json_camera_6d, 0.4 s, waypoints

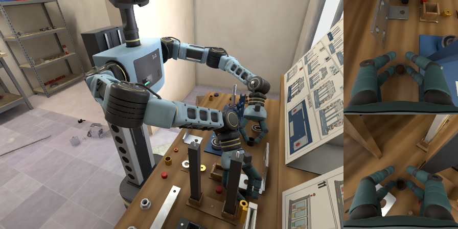R 215 235 529, 23 96 -16, -97 21 -14, 23, tips 19 -20 131, 19 19 131, -19 20 131, -19 -21 131. L 318 98 718, -18 98 -11, -92 -13 36, 18, tips 19 17 130, 19 -17 130, -19 -20 131, -19 19 131. Base. Camera 543, -10 -83 -55
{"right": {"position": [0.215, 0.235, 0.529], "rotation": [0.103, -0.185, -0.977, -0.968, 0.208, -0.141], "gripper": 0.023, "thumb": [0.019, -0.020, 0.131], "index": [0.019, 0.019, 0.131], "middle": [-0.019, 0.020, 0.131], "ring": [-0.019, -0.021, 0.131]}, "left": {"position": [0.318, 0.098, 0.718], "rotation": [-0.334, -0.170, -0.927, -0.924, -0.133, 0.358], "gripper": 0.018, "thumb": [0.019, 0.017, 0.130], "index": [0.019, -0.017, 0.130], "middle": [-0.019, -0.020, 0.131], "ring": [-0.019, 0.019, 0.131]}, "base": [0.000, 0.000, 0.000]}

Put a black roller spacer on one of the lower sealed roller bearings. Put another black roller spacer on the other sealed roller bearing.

{"right": {"position": [0.213, 0.220, 0.521], "rotation": [0.103, -0.185, -0.977, -0.968, 0.207, -0.141], "gripper": 0.010, "thumb": [0.019, -0.019, 0.131], "index": [0.019, 0.019, 0.131], "middle": [-0.019, 0.018, 0.132], "ring": [-0.019, -0.018, 0.131]}, "left": {"position": [0.316, 0.084, 0.709], "rotation": [-0.334, -0.170, -0.927, -0.924, -0.133, 0.358], "gripper": 0.021, "thumb": [0.019, 0.018, 0.131], "index": [0.019, -0.019, 0.131], "middle": [-0.019, -0.018, 0.131], "ring": [-0.019, 0.018, 0.131]}, "base": [0.000, 0.000, 0.000]}
